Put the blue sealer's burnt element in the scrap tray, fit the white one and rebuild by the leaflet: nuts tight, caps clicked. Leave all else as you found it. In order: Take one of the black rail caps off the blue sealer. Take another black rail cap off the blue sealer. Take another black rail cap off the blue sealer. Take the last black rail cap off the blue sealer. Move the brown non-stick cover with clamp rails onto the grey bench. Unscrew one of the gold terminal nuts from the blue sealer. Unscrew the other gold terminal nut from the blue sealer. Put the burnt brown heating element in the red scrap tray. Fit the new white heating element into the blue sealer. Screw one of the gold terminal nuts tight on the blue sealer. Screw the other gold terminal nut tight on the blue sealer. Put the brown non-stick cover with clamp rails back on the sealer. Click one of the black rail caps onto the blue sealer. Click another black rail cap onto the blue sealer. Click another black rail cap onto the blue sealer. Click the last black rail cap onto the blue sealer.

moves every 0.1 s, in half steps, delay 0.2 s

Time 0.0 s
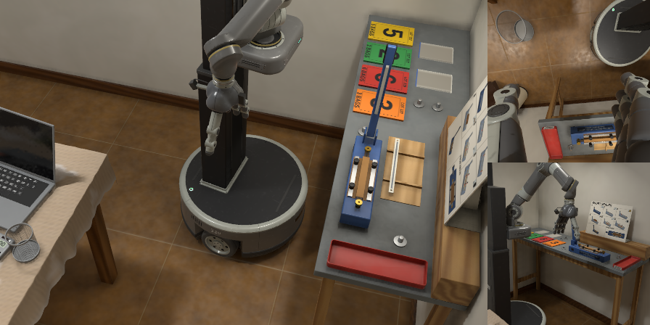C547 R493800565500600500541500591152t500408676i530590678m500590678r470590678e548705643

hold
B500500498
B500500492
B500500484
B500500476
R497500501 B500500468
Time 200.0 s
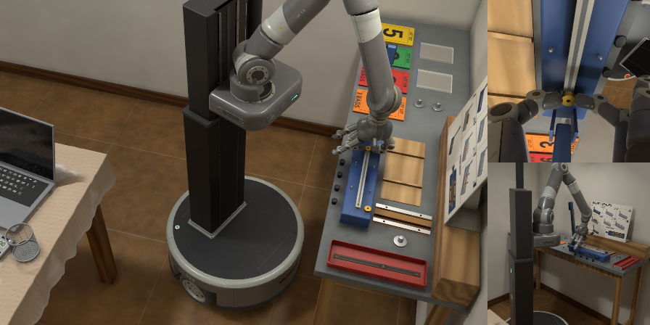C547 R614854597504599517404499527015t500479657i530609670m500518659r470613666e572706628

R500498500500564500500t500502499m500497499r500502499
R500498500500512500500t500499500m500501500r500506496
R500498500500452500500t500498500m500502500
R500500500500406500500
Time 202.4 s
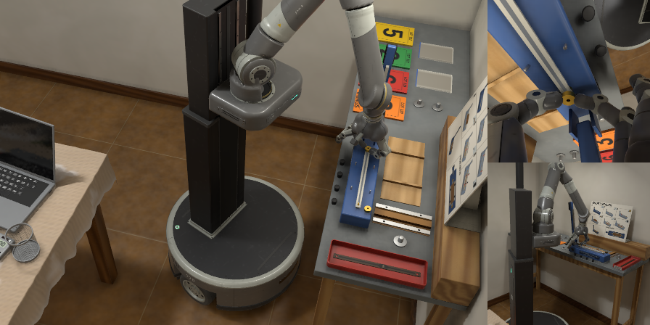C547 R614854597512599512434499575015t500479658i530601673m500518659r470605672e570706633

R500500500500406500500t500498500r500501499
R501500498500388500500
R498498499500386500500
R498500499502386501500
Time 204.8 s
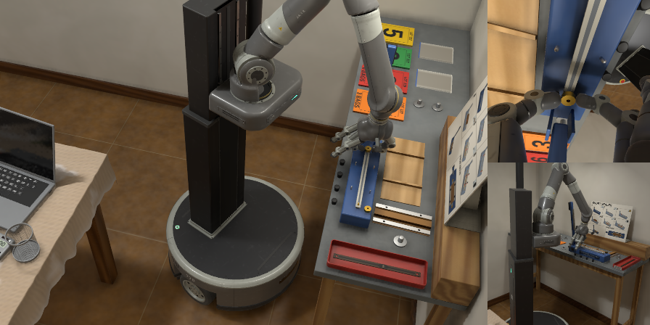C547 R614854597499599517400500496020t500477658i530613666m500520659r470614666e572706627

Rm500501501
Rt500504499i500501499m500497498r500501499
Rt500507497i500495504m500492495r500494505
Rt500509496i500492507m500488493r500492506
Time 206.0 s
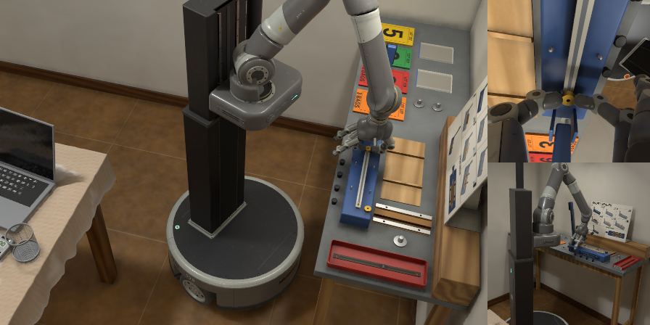C547 R614854597504599517404499527015t500479658i530606671m500517659r470605670e572706627

R499500502500562500500t500502499i500501499m500497499r500502499
R500500500500510500500t500499500i500505497m500501500r500505497
R500500500500452500500t500498500m500502500
R500500500500408500500t500498500i500502499
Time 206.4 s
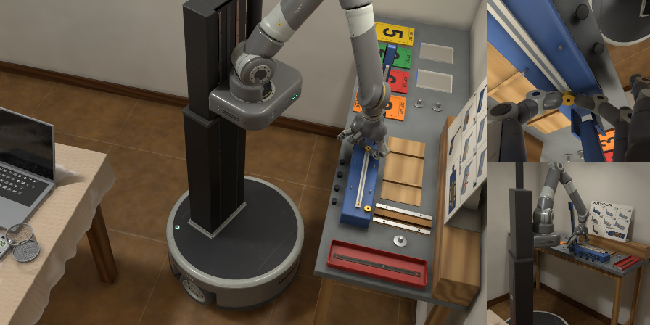C547 R614854597513599511436500577016t500479658i530603673m500518659r470602673e570705634

R501500498500388500500r500501500
R500500500500386500500
R500498500502386501500m500500499
R499498497502396501500t500505500i500519486m500497501r500519486
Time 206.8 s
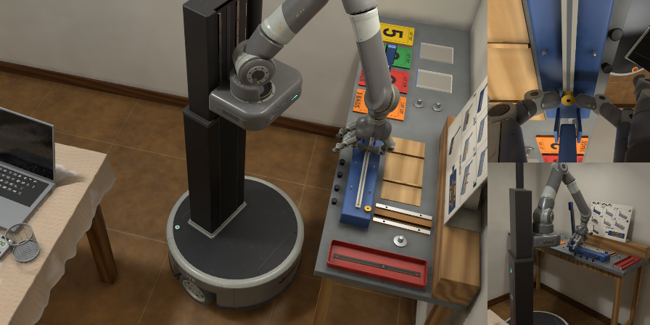C547 R614854597503599516402500518020t500477658i530606671m500520659r470606670e571706628

R499500497500438500500t500501500m500500501
Rt500503499i500512490m500496499r500513491
Rt500506497i500499501m500492495r500497503
R498502499502512501500t500508495i500492506m500488493
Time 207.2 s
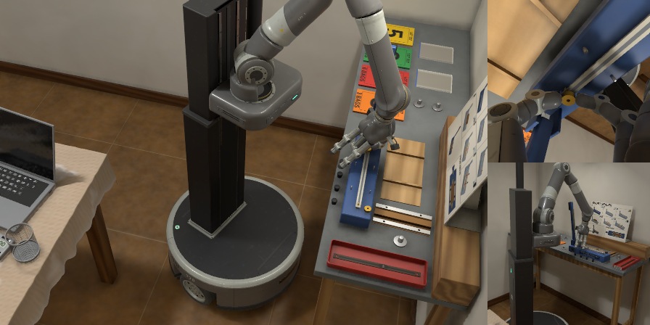C547 R614854597493599515409500458019t500478658i530622660m500520660r470622659e573707624

R499500502500550500500t500508496m500489494r500492506
R499498502500590500500t500508496i500492506m500489495r500492506
R499498502500610500500t500508497i500492505r500492506
R499500502500614500500i500492505r500492505
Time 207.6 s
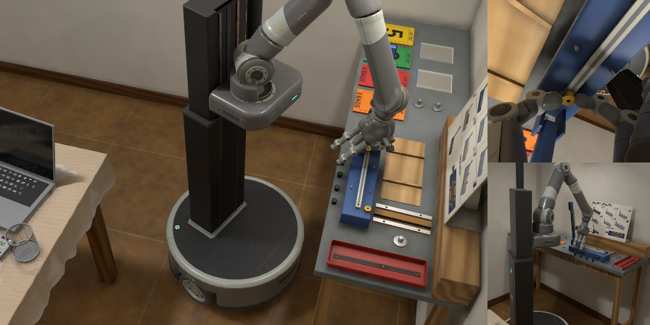C547 R614854597496599517401499484016t500479657i530615665m500518658r470615665e573707625

R499500502498614499500i500492505r500492505
R499498502498604499500t500506497m500491496r500497502
R499498502498564499500t500502499i500501499m500497499r500502499
R499500502500512500500t500499500i500505497m500501500r500505497
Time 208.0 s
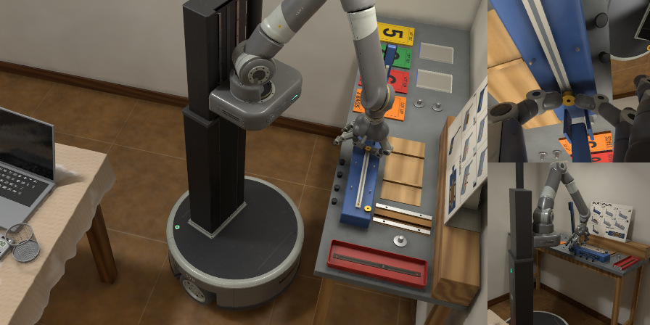C547 R614854597511599513423499564015t500479657i530606671m500518659r470606671e571706631

R500500500500452500500t500498500m500502500
R500500500500406500500
R500500500500388500500
R500500500500386500500
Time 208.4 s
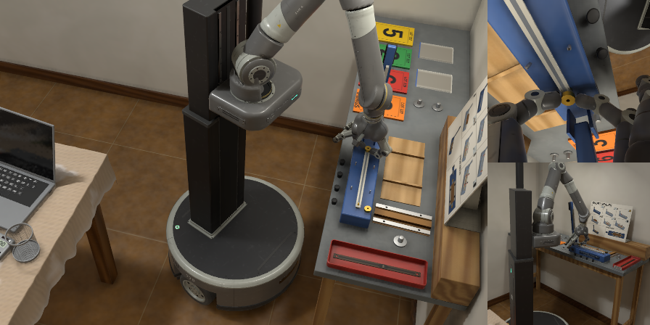C547 R614854597510599514419500558019t500477658i530609669m500520659r470610669e570705632

R500500500500388500500
R501500498502396501500t500501500i500515488m500497501r500514488
R501500498502438501500m500496501
Rm500496501
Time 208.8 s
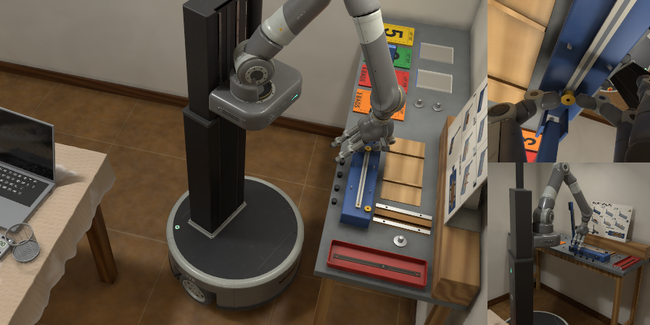C547 R613854597496599516403500476020t500476658i530610668m500520659r470611668e572706625

R500498500500500500500t500504499i500503498m500497498r500503498
R500500500t500507497i500495504m500492495r500497503
Rt500509496i500493506m500488493r500493506
Ri500492506r500492506
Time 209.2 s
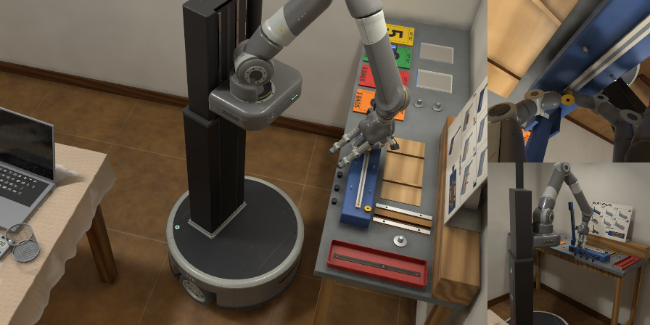C547 R613854597492598516409500459018t500477658i530624657m500519660r470624657e573707624

R498498499500508500500t500508497i500492506m500488494r500492506
R500498500500548500500i500492506r500492506
R500498500500592500500t500509496i500492505r500492505
R499500502498610499500i500492505m500488494r500492505
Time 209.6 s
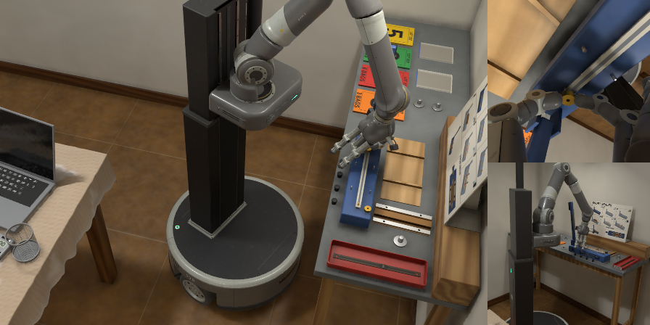C547 R613854597493598516406499466015t500479657i530614665m500518659r470614665e573707624

R499500502498612499500i500492505r500492505
R499498502500612500500i500492505r500492505
R499500502500606500500t500506497i500495503m500490496r500495503
R500500500500564500500t500502499i500501499m500497499r500501499
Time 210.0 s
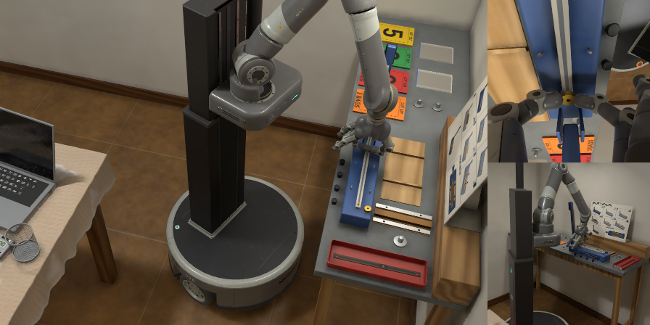C547 R614854597508599515412500547014t500480657i530604672m500518659r470605671e571706629

R500498500500510500500t500499500i500505497m500501500r500505497
R500500500500452500500t500498500m500502500
R500500500500406500500t500498500m500502500
R498500499500388500500
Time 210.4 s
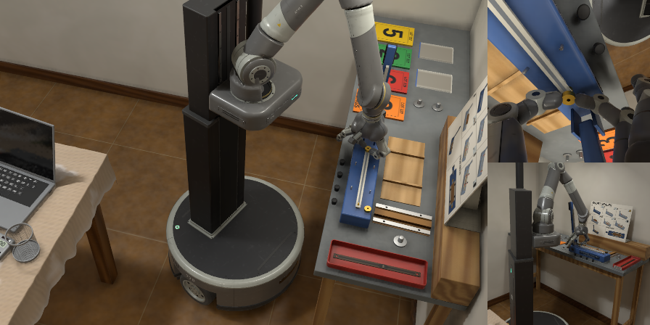C547 R614854597512599512431500572017t500478658i530604671m500519660r470605671e570705633

R500500500500386500500m500500499
R500500500500388500500
R501500498500396500500t500505500i500519486m500496500r500518486
R499500497502436501500t500501500
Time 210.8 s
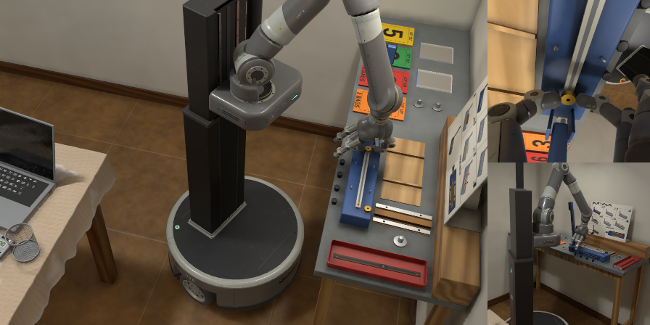C547 R614854597499599517400500496020t500477658i530606671m500520659r470606670e572706626

Rt500501500i500514489m500499500r500514489
R500500500500502500500t500504498i500500499m500495497r500501500
R499500502500512500500t500508496i500493506m500490494r500497503
R499500502500550500500t500508496i500492506m500488494r500492506
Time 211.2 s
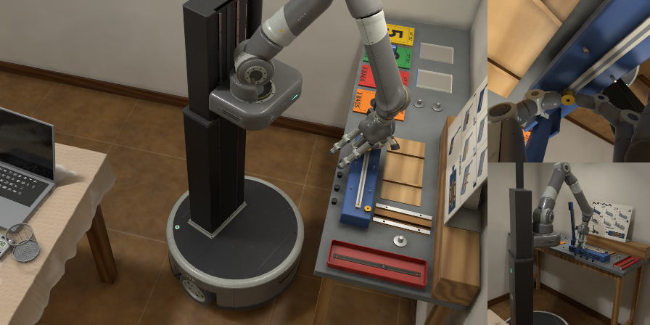C547 R613854597492598516409500458018t500477658i530624658m500519660r470623657e573707624

R499500502500592500500t500509496i500492506m500488494r500492506
R497498501498610499500i500492506r500492506
R499498502498612499500i500492505r500492505
R499500502500614500500i500492505r500492505
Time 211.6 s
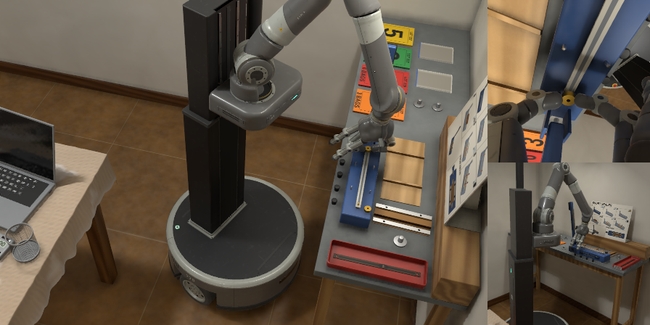C547 R614854597500598517400499505015t500479657i530614665m500518659r470615664e573706625

R499498502500606500500t500506497i500495503m500491496r500495503e492498545
R499498502498564499500t500502499i500502499m500497499r500502499
R499500502498512499500t500499500i500505497m500501500r500505497
R500500500500452500500t500498500i500505497m500502500r500505497
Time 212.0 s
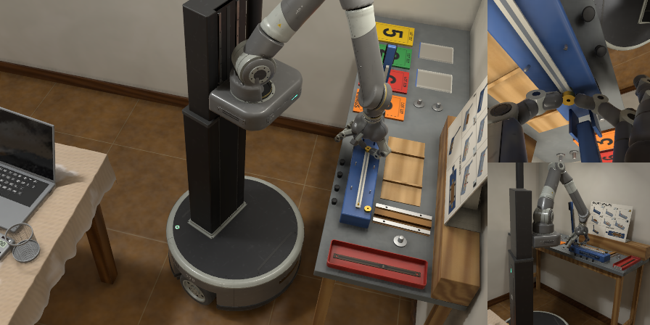C547 R614854597512599512434500575016t500479658i530606670m500518659r470607669e570705633

R500500500500406500500
R501500498500388500500
R501498498502386501500
R500498500502388501500
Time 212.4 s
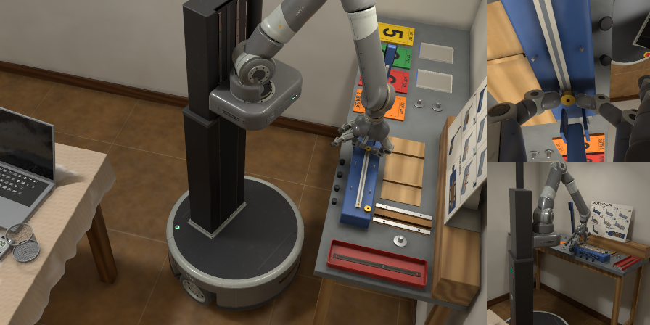C547 R614854597507599515408500539020t500477658i530611667m500520659r470612666e571705630

R500500500500396500500t500501500i500513490m500497501r500512491
R500500500500438500500m500496501
Rm500499500
Rt500504498i500502498m500496497r500501499
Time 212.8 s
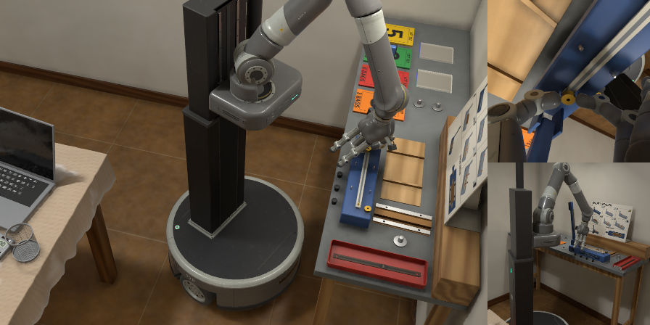C547 R613854597493599516408500461019t500477658i530618662m500519660r470619662e573707625

Rt500507497i500496504m500491495r500496504
R500500500500500500500t500509496i500493506m500487493r500493506
Ri500492506m500488494r500492506
R499500497500508500500t500509497i500492506m500488494r500492506
